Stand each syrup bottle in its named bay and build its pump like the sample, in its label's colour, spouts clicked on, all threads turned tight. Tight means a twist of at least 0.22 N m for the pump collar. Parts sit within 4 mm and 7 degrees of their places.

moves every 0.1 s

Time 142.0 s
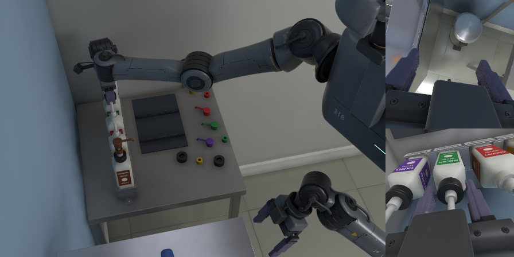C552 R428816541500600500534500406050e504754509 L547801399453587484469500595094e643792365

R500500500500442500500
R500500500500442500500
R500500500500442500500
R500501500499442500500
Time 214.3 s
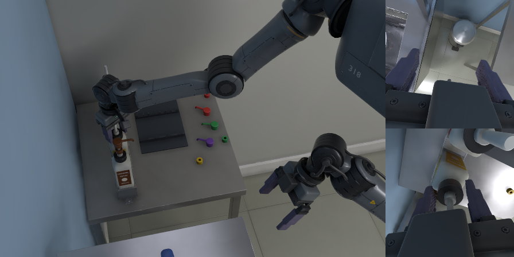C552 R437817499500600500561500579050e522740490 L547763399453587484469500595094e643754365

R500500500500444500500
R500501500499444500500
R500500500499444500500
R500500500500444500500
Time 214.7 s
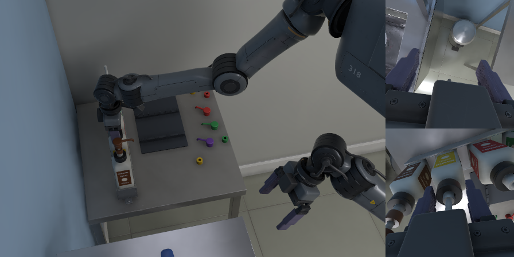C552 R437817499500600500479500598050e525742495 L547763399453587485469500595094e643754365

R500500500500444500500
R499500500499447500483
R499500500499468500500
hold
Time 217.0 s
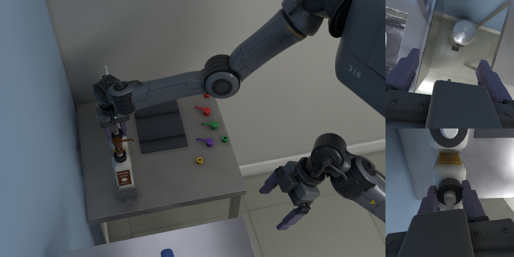C552 R437817499501600500596499527039e519736487 L547763399453587484469500595094e643754365

R499500500500556501500
R499500500500557501500
R499500500500557501500
R499500500500557501500
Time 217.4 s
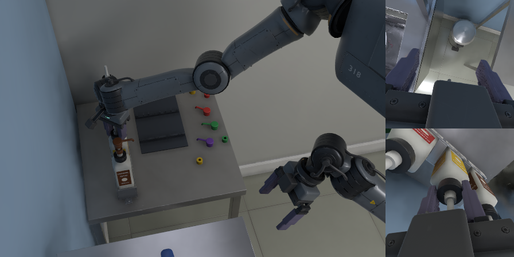C552 R437817499501600500583499444039e512729483 L547763399453587484469500595094e643754365

R499500501501557501500
R499500501501557501500
R499500501501557501500
R499500501501557500500e493491501
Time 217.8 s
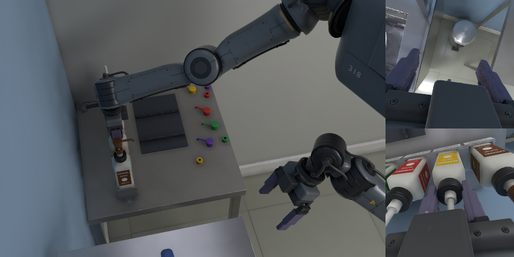C552 R437817499500600500510500401039e507722483 L547763399453587484469500595094e643754365

R499500501500557500500
R500500501500557500500
R500500500501553500500
R500500500501533500500
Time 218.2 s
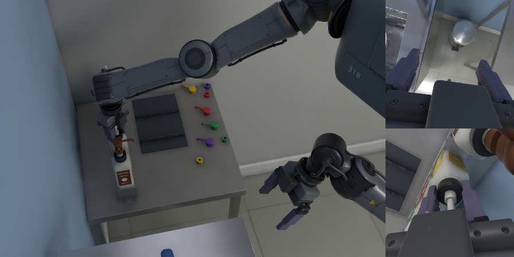C552 R437817499500600500436500423039e504718485 L547763399453587484469500595094e642755365

hold
hold
R500500501500500500500
R500500501500502500500
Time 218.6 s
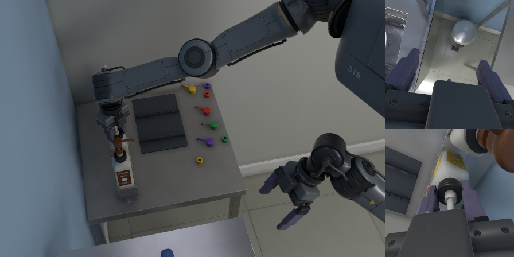C552 R437817499500600500433500426039e504718485 L547763399453587484469500595094e642755365

R500500500501513500500
R500500500501524500500
R500500501500528500500
R500500501500527500500
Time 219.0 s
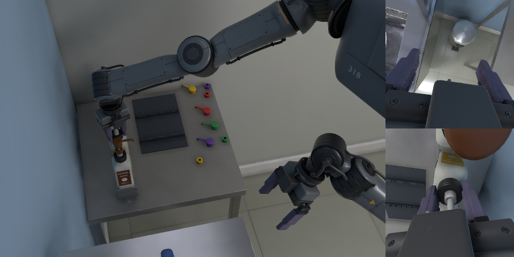C552 R437817499500600500411500454039e503717485 L547763399453587484469500595094e642755365

R500500500500517500500
hold
hold
R500499500501500500511
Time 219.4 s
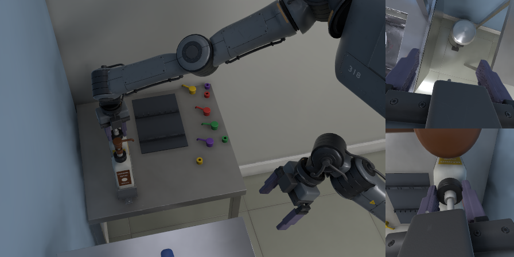C552 R437817499500600500407500463039e503716486 L547763399453587484469500595094e642755365

hold
R500500500500500500500
hold
hold
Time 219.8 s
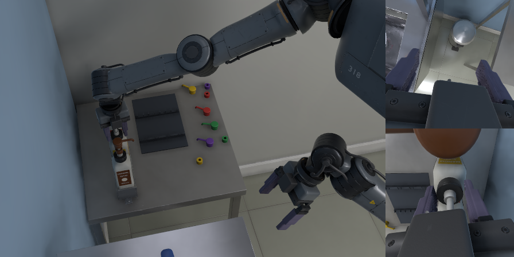C552 R437817499500600500407500463050e503716486 L547763399453587484469500595094e642755365

hold
R500500500
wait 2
R500500500500482500500
R500500500500465500500
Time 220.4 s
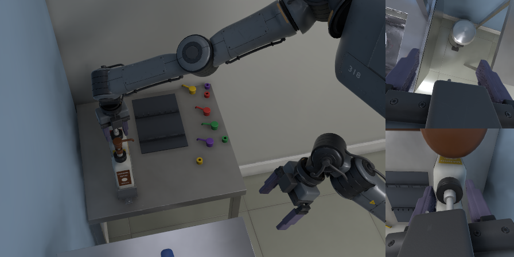C552 R437817499500600500412500453050e503717485 L547763399453587484469500595094e642755365

R500500500500459500500
R500500500500459500500
R500500501500459500500
R500500500500462500483
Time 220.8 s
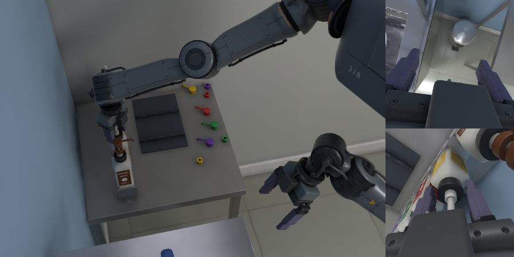C552 R437817499500600500456500410050e505719484 L547763399453587484469500595094e642755365

R500500500500476500500
hold
R500500500500499500500
hold
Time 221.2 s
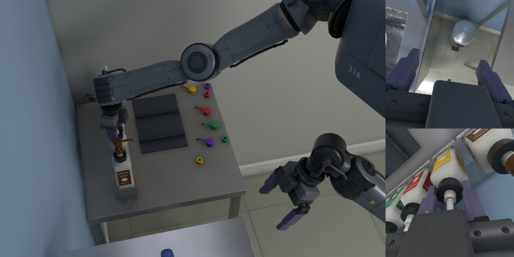C552 R437817499500600500476500403039e505720484 L547763399453587484469500595094e642755365

hold
R500500500500500500492
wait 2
R500500500500513500500
R500500500500525500500
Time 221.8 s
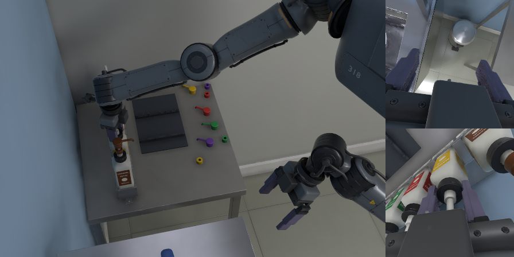C552 R437817499500600500469500405039e505719484 L547763399453587484469500595094e642755365

R500500500500529500500
R500500500500527500500
R500500500500517500500
hold
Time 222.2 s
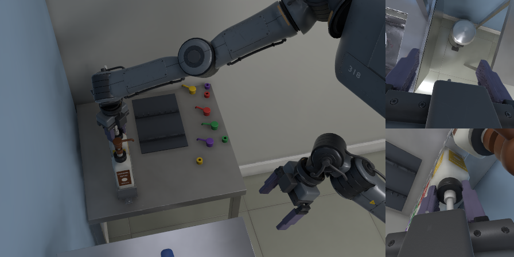C552 R437817499500600501437501422039e504718485 L547763399453587484469500595094e642755365

hold
R500500500499513500500
R500500500500525501500
R500500500500529501500
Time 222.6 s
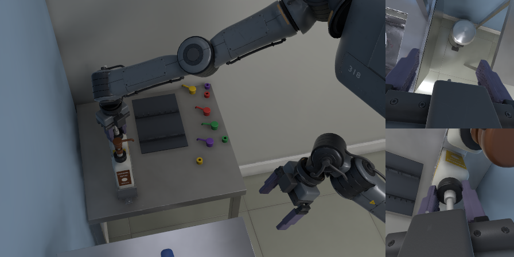C552 R437817499500600500423500436039e503717485 L547763399453587484469500595094e642755365

R499500500500527500500
R499500500499517500500
hold
hold
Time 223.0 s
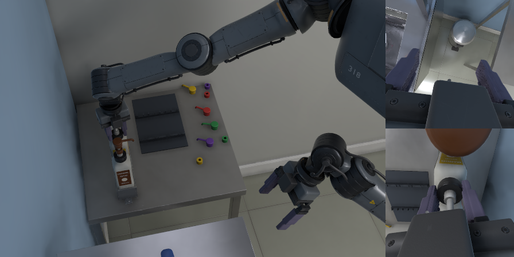C552 R437817499500600500409500458039e503716486 L547763399453587484469500595094e642755365

hold
R499500500
hold
R499500500500500500511
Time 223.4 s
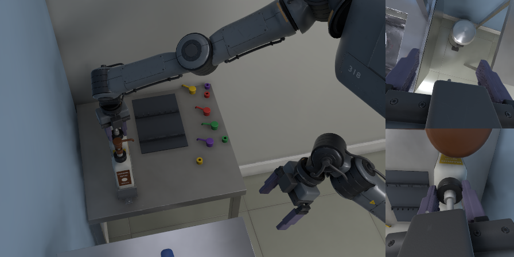C552 R437817499500600500409500458039e502716486 L547763399453587484469500595094e642755365

hold
hold
hold
hold
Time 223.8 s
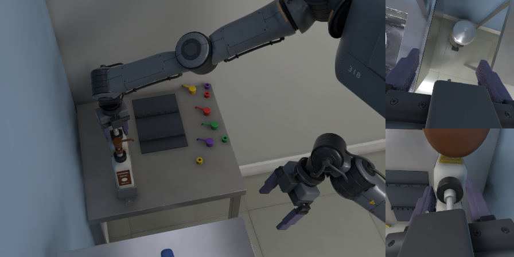C552 R437817499500600500409500458050e502716487 L547763399453587484469500595094e642755365

hold
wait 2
R500500500500476500500
R500500500500453500500e507509491
R500500499500445500500
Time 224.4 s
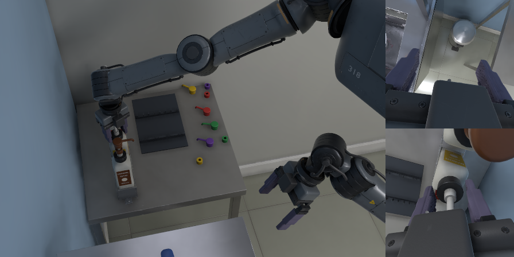C552 R437817499500600500429500429050e503717485 L547763399453587484469500595094e642755365

R500501499500448500483
R499500501500468500500
R500500500500489500500
hold
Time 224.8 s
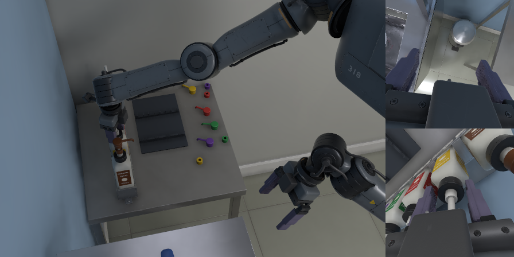C552 R437817499500600500472500404050e505720484 L547763399453587484469500595094e643755365

hold
hold
hold
hold
R500500500500500500493
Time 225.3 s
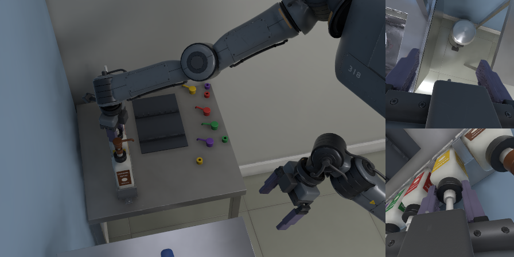C552 R437817499500600500472500404038e505720484 L547763399453587484469500595094e643755365

R500500500500507500504
R500500500500519500500
R500500500500527500500
R500500500499529500500
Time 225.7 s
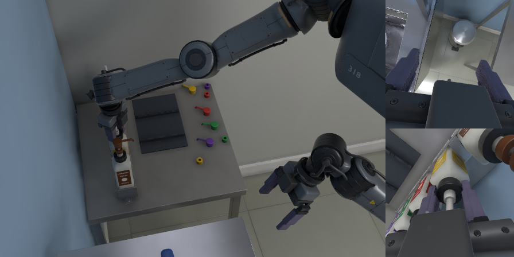C552 R437817499500600501449501414038e504718485 L547763399453587484469500595094e643755365

R500500500499523500500
hold
R500500499500502501500
hold
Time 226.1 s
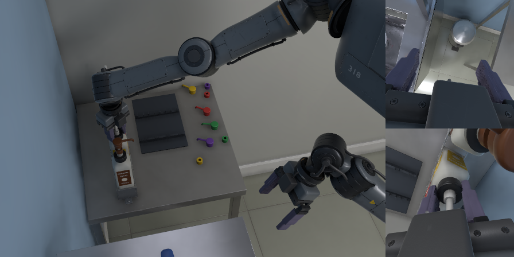C552 R437817499500600500433500426038e504718485 L547763399453587484469500595094e643755365

hold
R499500500
hold
hold
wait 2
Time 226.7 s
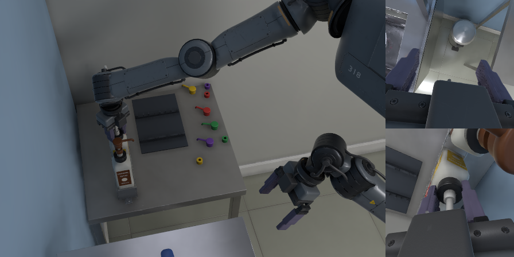C552 R437817499500600501433500426038e504718484 L547763399453587484469500595094e643755365

R498500500
hold
hold
hold
